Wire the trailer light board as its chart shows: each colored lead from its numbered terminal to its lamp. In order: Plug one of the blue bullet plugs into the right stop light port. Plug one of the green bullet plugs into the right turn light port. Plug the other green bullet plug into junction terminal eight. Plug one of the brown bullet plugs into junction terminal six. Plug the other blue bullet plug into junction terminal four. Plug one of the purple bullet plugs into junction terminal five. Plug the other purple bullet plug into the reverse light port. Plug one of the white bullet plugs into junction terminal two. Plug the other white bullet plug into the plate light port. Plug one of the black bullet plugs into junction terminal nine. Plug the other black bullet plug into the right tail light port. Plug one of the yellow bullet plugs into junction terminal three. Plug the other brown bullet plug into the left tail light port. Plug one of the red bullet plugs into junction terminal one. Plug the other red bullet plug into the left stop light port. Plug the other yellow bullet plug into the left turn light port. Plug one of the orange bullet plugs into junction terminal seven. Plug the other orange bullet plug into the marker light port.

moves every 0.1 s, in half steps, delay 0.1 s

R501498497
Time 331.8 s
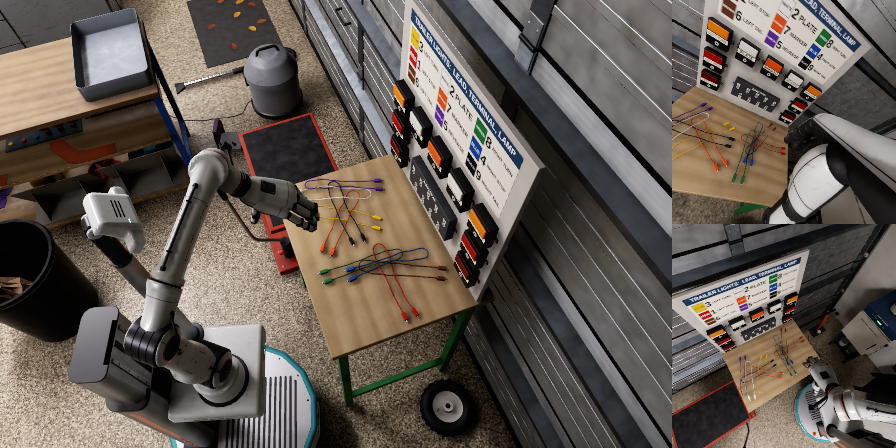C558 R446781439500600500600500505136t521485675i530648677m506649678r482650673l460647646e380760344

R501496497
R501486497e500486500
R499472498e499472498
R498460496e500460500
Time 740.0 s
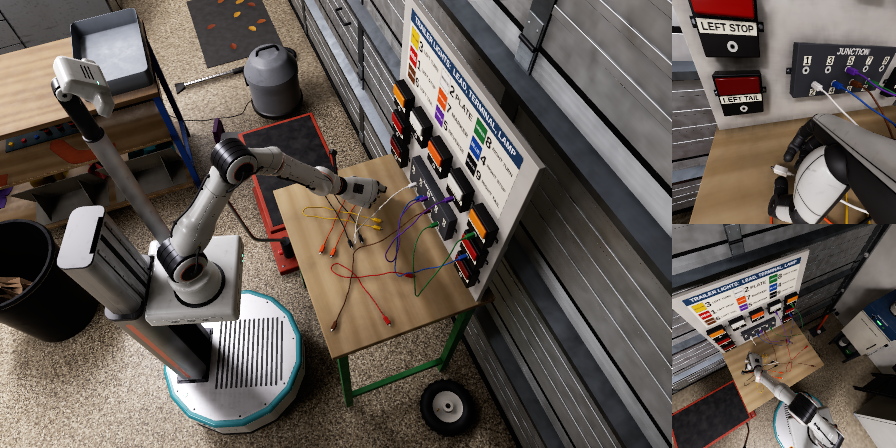C558 R508883534511586550597501477015t524541654i524593657m509562606r486557594l469556585e415749463

hold
hold
R504502498497502499500
R509508500494504501500
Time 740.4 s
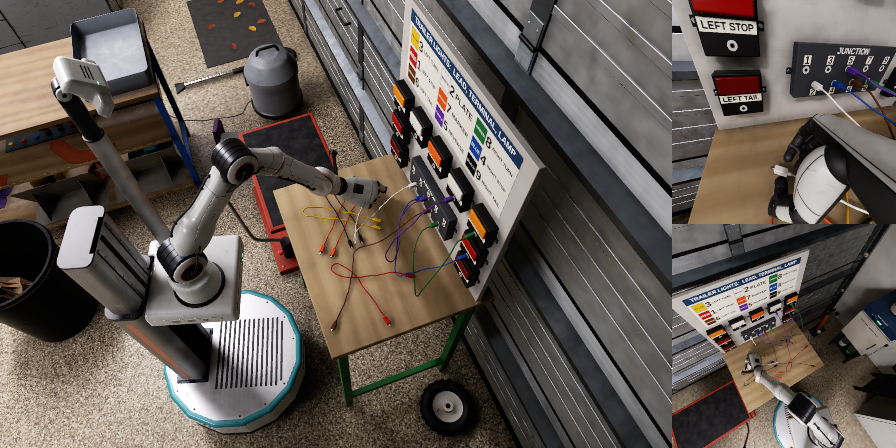C558 R508883534511586550597501477015t524541654i524593657m509562606r486557594l470556585e415750464

R509510500492506502500
R507508501491508500500
R504508500491506500500
R504508500494506501500
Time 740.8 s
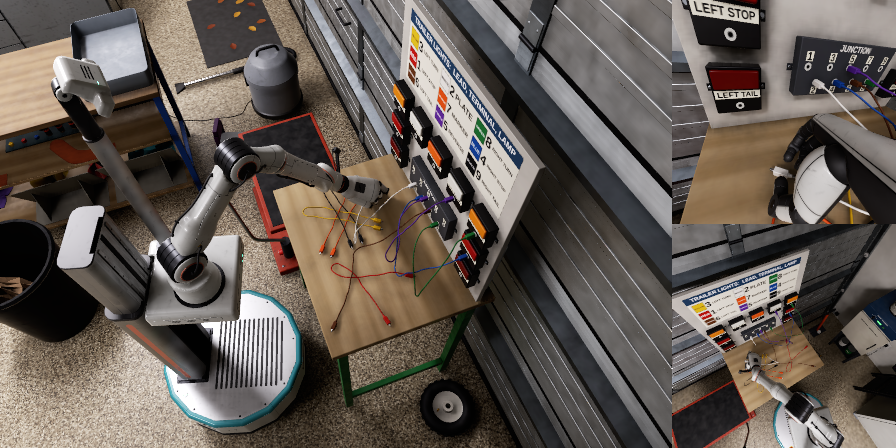C558 R510885534513589544596500472015t524541654i524593657m509562606r486557594l470556585e416752466

R502512499496504500500
R499514498
R499512498
R499508498
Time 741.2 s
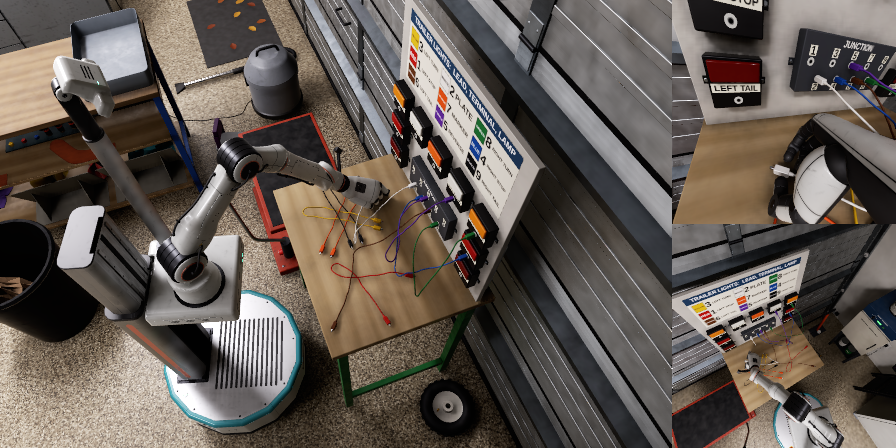C558 R511889534514590541595499470015t524541654i524593657m509562606r486557594l469556585e417755468

hold
hold
R496502497t500504501i500497500
Rt500506500i501495500
R496504497
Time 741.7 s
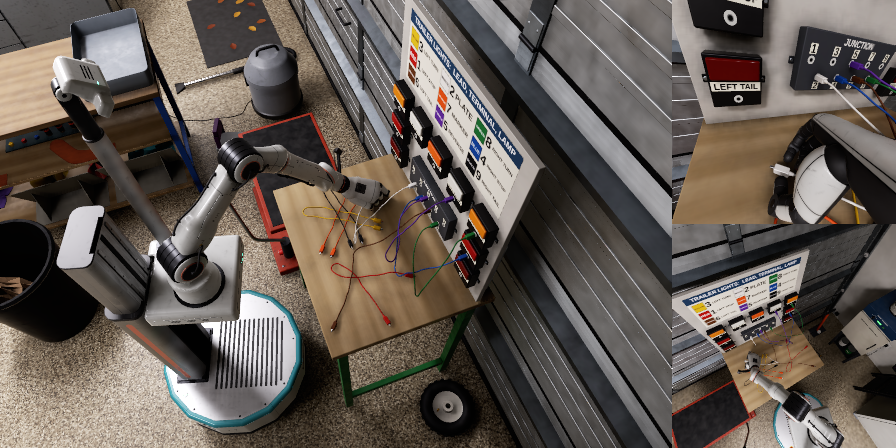C558 R511889534514590542595499470013t525542654i524591656m509562605r486557594l470556585e418755469

R499504498i501495500
Ri500495500
Ri500495500
Rt499502501i500495500
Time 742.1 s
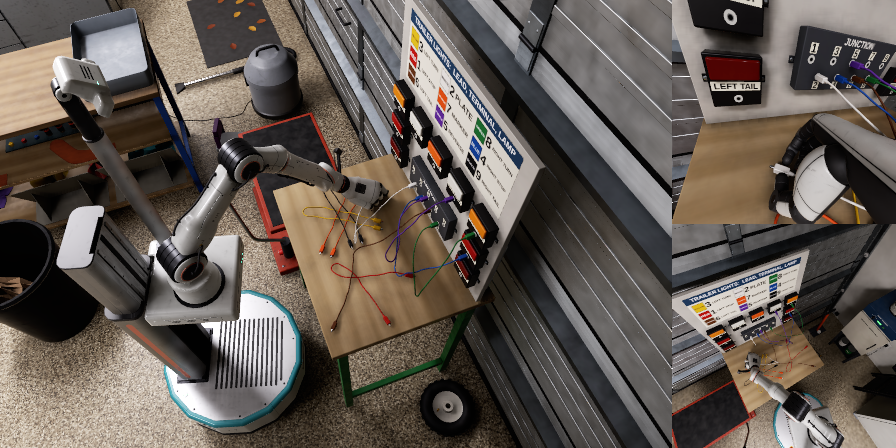C558 R511889535514590542595499470006t525546654i525585656m509562605r486557594l470556585e418755469

Rt499503501i500495501
Rt499504501
Rt499504500i500495500
Rt499500500i500499499
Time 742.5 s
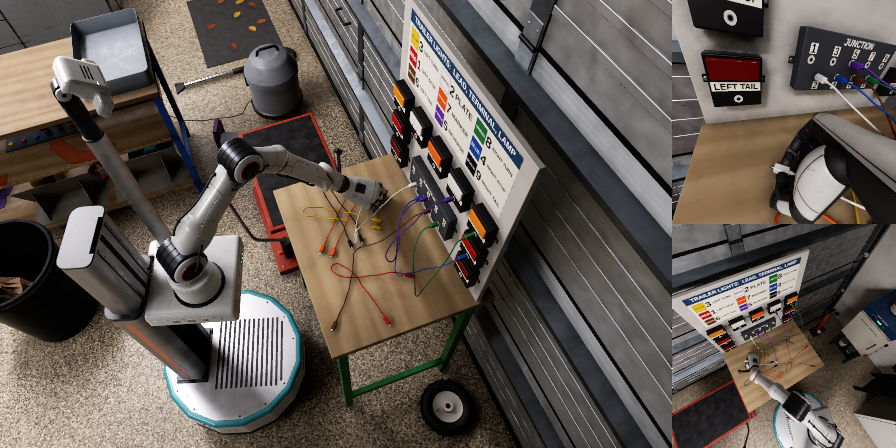C558 R511889535514590542595499470001t525548655i526581657m509561605r486557594l470556585e418755469

Rt501507496i502491495m500500498r500500497l501500498
Rt501515492i503484490m500499495r500500496l501500496
Rt502522489i504479487r500500496
Rt502521490i504480488m500500495r500500496l501501496
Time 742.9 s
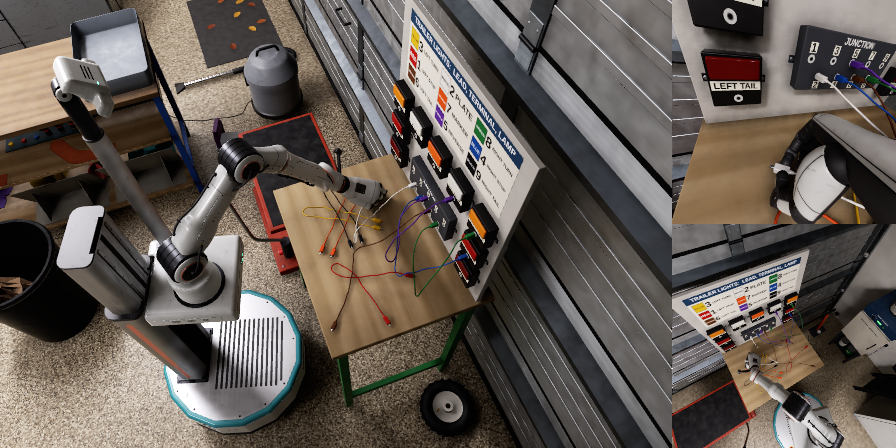C558 R511889535514590542595499470000t525550653i526578656m509561602r486557591l470556582e418755469

Rm500500495r500500496l501501496
Rr500500496
Rm500500496r500501496l500501497
Rm500500496r500501496l500501497
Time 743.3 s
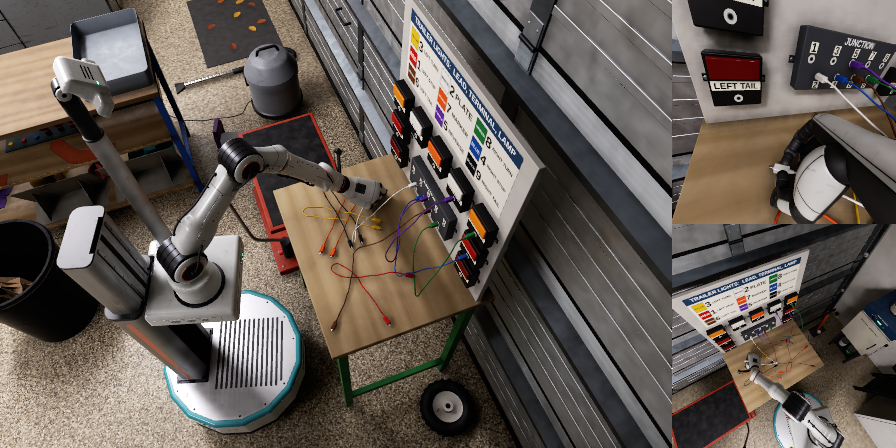C558 R511889535514590542595499470000t525550653i527578656m509561597r486557586l470557578e418755469

hold
R496496497m500501496r500501496l500501497
R493480495
R488460493504500500500t502518492i503483490m500501497r499501497l500501497
